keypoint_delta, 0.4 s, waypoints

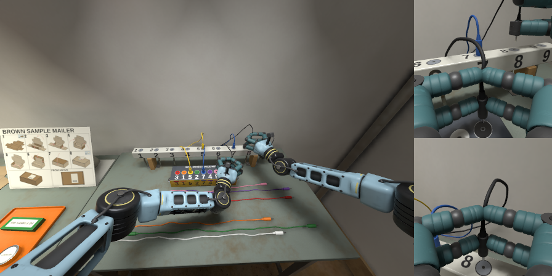R 213 400 570, -40 -2 92, 92 1 40, 0, tips 19 -5 108, 19 7 108, -19 11 107, -19 -11 107. L 116 471 472, 34 0 94, 94 3 -34, 0, tips 19 5 108, 19 -7 108, -19 -11 107, -19 10 107. Base. Camera 1394, 0 59 81, 100 0 0

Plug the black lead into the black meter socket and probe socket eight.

R500518500501499500501499500t500508494i500488490m500490493r500510493 L500517501t500492494i500512490m500511493r500490493 B500500500
